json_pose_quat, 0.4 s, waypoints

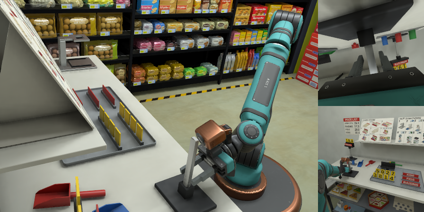R 691 52 84, 89 -29 -34, 30 95 0, 44. Camera 1313 384 678, -70 -53 -48, -64 76 10
{"arm": {"position": [0.691, 0.052, 0.084], "rotation": [0.566, 0.126, 0.810, -0.089], "gripper": 0.044}}

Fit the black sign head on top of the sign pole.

{"arm": {"position": [0.649, 0.057, 0.111], "rotation": [0.567, 0.151, 0.805, -0.087]}}
